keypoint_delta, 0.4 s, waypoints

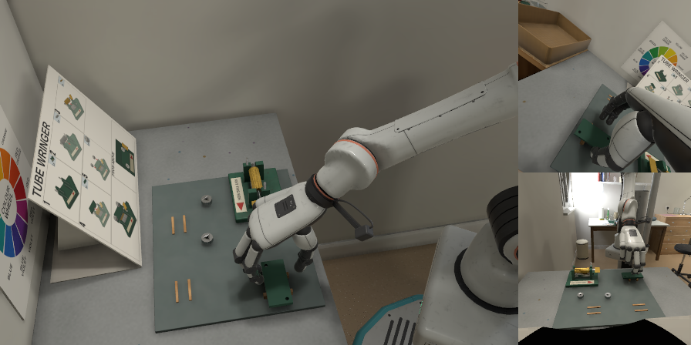R 21 856 569, 0 100 1, -99 0 -17, 63, tips 21 25 177, 34 109 178, 9 109 178, -14 57 94, -30 56 85. Base. Camera 934, -1 72 70, 100 2 0

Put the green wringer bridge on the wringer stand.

R497538499505500499496501499t500500500i500500500m500500500r500500500l500500499
